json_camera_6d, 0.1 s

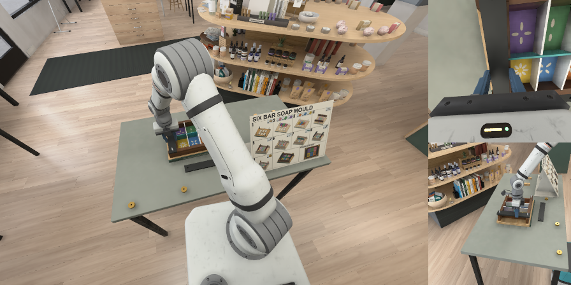R -226 -19 838, 0 59 81, 96 -21 15, 38. Base. Camera 1563, 0 -60 -80
{"arm": {"position": [-0.226, -0.019, 0.838], "rotation": [-0.264, -0.777, 0.572, 0.965, -0.214, 0.155], "gripper": 0.038}, "base": [0.000, 0.000, 0.000]}

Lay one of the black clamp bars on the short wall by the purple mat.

{"arm": {"position": [-0.226, -0.019, 0.839], "rotation": [-0.264, -0.777, 0.572, 0.965, -0.214, 0.155], "gripper": 0.052}, "base": [0.000, 0.000, 0.000]}
